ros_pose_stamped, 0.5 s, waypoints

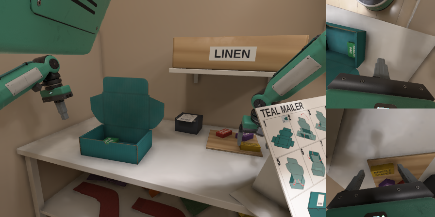R 538 -579 52, 37 -9 -92, 24 97 0, 93. L 602 180 133, 3 -21 -98, 27 94 -20, 0. Base. Camera -162 -215 377, 97 -1 -26, -1 -100 2
right_pose: {position: {x: 0.5379, y: -0.5790, z: 0.0515}, orientation: {x: 0.118, y: 0.974, z: -0.023, w: 0.192}}
right_gripper: {position: 0.0931}
left_pose: {position: {x: 0.6023, y: 0.1801, z: 0.1326}, orientation: {x: 0.134, y: 0.985, z: -0.105, w: 0.028}}
left_gripper: {position: 0.0000}
base: {forward: 0.0000, left: 0.0000, turn_left: 0.000}

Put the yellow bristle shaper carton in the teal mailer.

right_pose: {position: {x: 0.5593, y: -0.5827, z: 0.0336}, orientation: {x: 0.119, y: 0.974, z: -0.023, w: 0.192}}
left_pose: {position: {x: 0.6025, y: 0.1801, z: 0.1324}, orientation: {x: 0.134, y: 0.985, z: -0.106, w: 0.028}}
left_gripper: {position: 0.0017}
